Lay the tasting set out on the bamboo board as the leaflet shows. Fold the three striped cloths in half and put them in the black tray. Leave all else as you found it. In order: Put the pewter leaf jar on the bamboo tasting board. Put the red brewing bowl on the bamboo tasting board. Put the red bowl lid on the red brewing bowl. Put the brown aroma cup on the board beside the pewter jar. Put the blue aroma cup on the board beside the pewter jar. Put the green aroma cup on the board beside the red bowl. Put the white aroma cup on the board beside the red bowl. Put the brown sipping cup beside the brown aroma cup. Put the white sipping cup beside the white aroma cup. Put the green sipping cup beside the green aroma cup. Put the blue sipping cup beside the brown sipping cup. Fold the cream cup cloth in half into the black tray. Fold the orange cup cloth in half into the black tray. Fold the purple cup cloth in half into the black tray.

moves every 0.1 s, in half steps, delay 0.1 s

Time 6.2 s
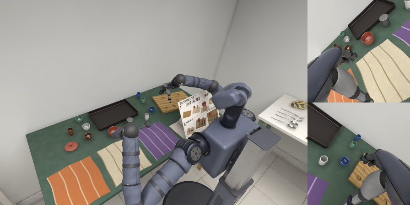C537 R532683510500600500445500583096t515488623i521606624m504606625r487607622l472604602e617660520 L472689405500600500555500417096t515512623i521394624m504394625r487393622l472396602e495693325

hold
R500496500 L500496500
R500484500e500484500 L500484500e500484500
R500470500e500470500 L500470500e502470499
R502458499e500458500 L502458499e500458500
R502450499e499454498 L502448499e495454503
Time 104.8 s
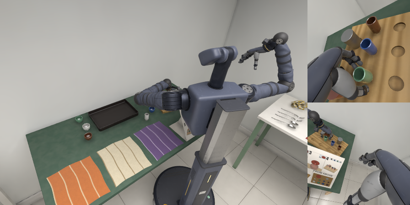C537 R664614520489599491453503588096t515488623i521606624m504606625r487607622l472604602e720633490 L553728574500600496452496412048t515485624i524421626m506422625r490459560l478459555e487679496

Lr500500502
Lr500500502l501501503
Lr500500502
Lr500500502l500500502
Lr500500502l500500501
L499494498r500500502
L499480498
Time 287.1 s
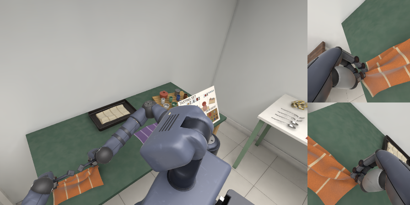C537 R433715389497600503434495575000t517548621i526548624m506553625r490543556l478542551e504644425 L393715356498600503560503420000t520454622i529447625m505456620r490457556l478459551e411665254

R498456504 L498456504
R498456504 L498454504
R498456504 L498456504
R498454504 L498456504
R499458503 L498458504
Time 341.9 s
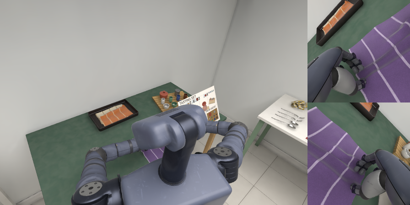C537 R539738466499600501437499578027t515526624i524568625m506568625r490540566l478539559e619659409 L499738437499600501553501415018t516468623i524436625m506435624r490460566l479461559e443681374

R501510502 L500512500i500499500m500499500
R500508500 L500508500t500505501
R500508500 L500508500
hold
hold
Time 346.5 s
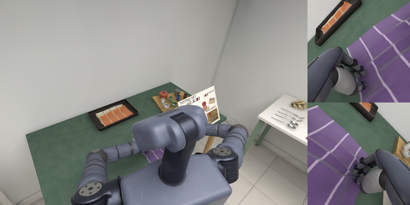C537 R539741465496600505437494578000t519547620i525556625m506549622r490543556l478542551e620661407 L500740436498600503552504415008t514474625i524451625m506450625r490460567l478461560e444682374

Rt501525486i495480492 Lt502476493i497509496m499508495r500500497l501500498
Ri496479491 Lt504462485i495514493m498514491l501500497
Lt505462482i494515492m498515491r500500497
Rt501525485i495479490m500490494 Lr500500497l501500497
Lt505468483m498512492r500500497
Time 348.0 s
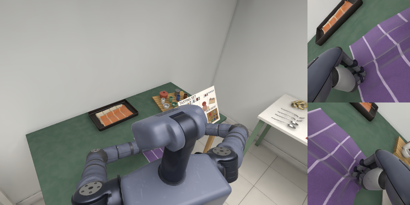C537 R540740465497600504437494578000t516558616i524551624m505541618r490542557l478541552e620661407 L500740436498600503553504415000t516459622i524452625m506455623r491460558l479460553e444682373

R500490500t500468508i500518501r500499505l501499504 L501490497497500499500t499519503i502480501r500500503
R498494501497500499500t498466509m501523508r500500502 L501494497i499487500m500488501r500500502l500500502
R498496501i499505500m501509501r500500502l500500502 L501496497
R498496501499500498500l500500502 L501496497499500498500r499500502l500500502
R498496501499500498500t500496500r500500502 L501496497
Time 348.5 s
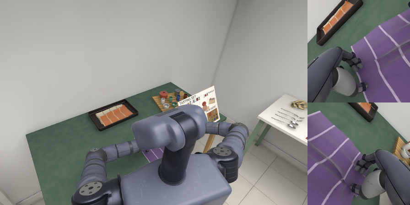C537 R539737465498600503437496578030t515525624i524570625m506570625r490541564l478540558e620659408 L500737436499600502553502415033t515477625i524430626m507430625r491460564l478461558e443681374

R498496501499500498500 L501496497497500499500r500500502
R495494503496500498500t500499500r500500501l500499501e491486511 L502496496496500498500
R484492508495498496500e481488518 L504494492496500498500l501500501
R476492514494498494500t500501500 L504494488495500496500
R474494515493500493500 L504494488495500496500
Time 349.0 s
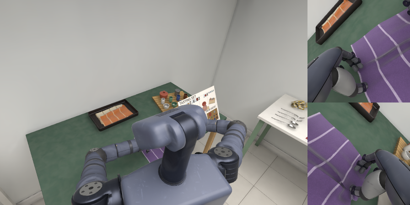C537 R537736467500600499437501577034t515522624i524571625m507571625r490541566l478539559e618657410 L501736434501600499553499415033t515478625i523429625m506429625r490460566l479461559e443681374

R474492515494500494500l501500500 L506494487495500496500e497494502
R476492514494500494500 L506494487495500496500
R480492513494500494500 L505496489496500498500
R488496508496500498500 L503498493497500499500
hold
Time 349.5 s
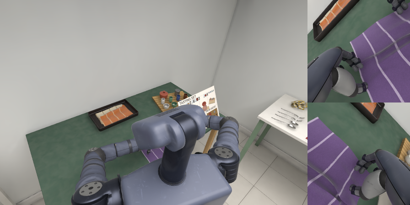C537 R531734470506600493437509577033t515523624i524571625m507571625r490541566l479539560e609657415 L502735431504600495553493415033t515478625i523429625m506429625r490460566l479461560e442680374

hold
R475510509
R452520518
R458522513
R484518506
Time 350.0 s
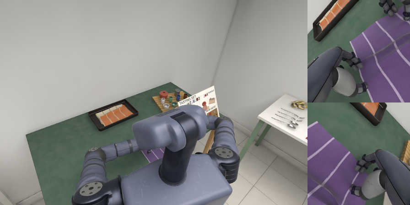C537 R525737473505600493437509577033t515523624i523571625m507571625r490541566l479539560e603659418 L502734430504600494553493415033t515478625i523429625m506429625r490460566l479461560e442680374

R498516501
R498516501
R492510506
R488506511
R484504513i501503501m500501501
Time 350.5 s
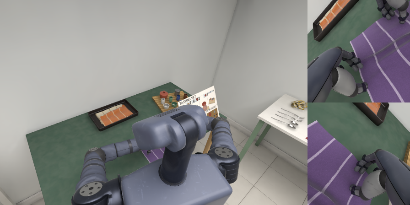C537 R523740474505600493437509577031t515523624i523567625m507570624r490541566l479539560e599661419 L502734430504600494553493415033t515478625i523429625m506429625r490460566l479461560e442680374

R486504514i501505501
R486504514i501507501m500503501
R484504516m500504502
R481504515i501508502m500505502
R483504514i501508502m500505502
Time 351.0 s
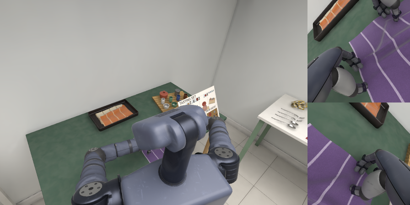C537 R519740478505600493437508577030t515523624i523568624m506568625r490541566l479539560e594662420 L502734430504600494553493415033t515478625i523429625m506429625r490460566l479461560e442680374

R486504514i501508502m500506502
R486504514i501509501
R484506516i501509501m500506501
R482506517i501509501
R484506516
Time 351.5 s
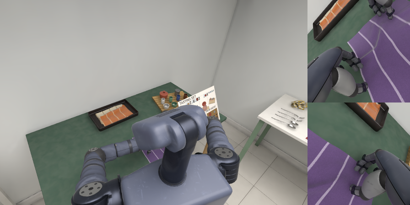C537 R515740481505600493437508577032t515523624i523569625m506570625r490541566l479539560e589662421 L502734430504600494553493415033t515478625i523429625m506429625r490460566l479461560e442680374

R484506516i501509501m500505502
R484506516
R484506516i501509501
R484506516
R486506514
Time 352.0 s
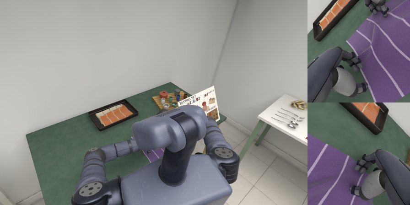C537 R511740485505600493437508577033t515523624i524571625m506571625r490541566l479539560e583663422 L502734430504600494553493415033t515478625i523429625m506429625r490460566l479461560e442680374

R489506509
Rm501505501
hold
hold
R504484499505500504500i501506501 L490496524504500502500
R516466499511500509500 L481492544509500506500
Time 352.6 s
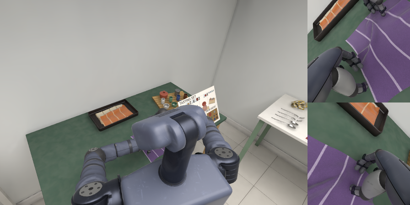C537 R510740487505600494437508577034t515523624i524572625m507572625r490541566l479539560e580663423 L502734430504600494553493415033t515478625i523429625m506429625r490460566l479461560e442680374

R532472498512500511500i500498500m500499500 L479494548513500508500
R546490493511500509500i499494499m499496499 L481496539513500508500
R550498493510500508500i499494499 L480498535512500507500
R546498493510500508500 L478500536512500507500
R535502496507500507500m500499500 L476504540511500505500e502488506
